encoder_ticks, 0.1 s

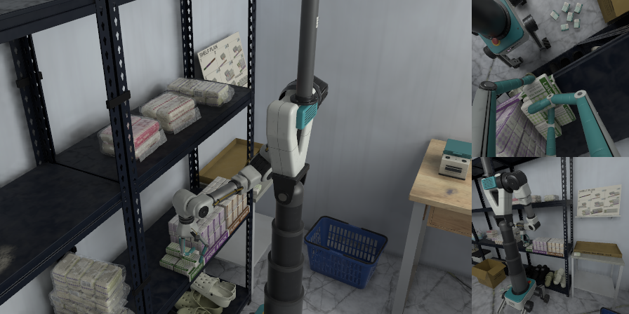R joints 24 0 -76 84 23 -91 45, 354 148 753, 0 -1 -100, 87 50 -1, 68, tips 0 -41 200, -31 -18 157, -37 24 200. Torso joints 532. Base. Camera -550 1459 2117, 41 -77 -49, -88 -47 0
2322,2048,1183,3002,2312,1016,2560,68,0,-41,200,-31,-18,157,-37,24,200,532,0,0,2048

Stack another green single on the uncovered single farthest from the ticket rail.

2405,1993,1220,2845,2368,1075,2489,53,0,-25,197,-31,-17,157,-20,1,195,532,0,0,2048
